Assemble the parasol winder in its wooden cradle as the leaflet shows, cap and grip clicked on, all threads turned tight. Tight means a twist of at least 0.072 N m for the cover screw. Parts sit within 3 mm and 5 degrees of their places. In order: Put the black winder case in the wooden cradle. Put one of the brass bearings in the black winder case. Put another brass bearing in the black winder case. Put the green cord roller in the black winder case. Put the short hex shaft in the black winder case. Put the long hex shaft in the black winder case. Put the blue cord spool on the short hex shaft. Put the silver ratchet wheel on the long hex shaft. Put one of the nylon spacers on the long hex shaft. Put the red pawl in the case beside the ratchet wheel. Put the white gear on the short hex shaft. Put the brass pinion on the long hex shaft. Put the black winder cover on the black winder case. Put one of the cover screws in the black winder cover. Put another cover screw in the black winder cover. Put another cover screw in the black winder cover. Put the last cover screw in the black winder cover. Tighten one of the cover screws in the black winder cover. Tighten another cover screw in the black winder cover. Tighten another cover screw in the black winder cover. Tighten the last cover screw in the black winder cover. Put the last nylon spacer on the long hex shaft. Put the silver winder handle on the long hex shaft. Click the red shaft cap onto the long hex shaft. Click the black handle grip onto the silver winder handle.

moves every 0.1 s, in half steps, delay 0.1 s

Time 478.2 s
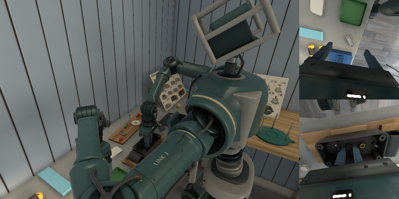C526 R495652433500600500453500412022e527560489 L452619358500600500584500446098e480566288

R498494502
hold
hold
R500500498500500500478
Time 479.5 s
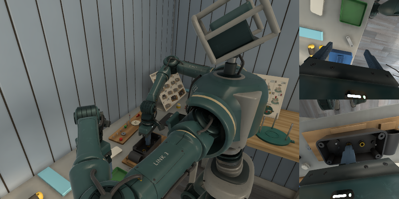C526 R494652433500600500453500412000e527559489 L452619358500600500584500446098e480566288

R498510500
R498508502
R498510502
hold
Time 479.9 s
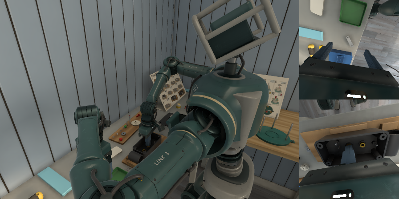C526 R494653433500600500453500412000e527560489 L452619358500600500584500446098e480566288

hold
R500496500
R502484498502500502524
R505484497508500515500e498470489
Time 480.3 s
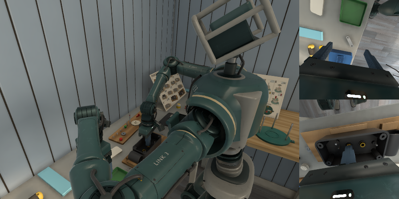C526 R494652433500600500453500412000e527560489 L452619358500600500584500446098e480566288

R505492497516500529500e490462474
R507502497519500535500
R507506497519500535500 L500502500
R504502499511500522500
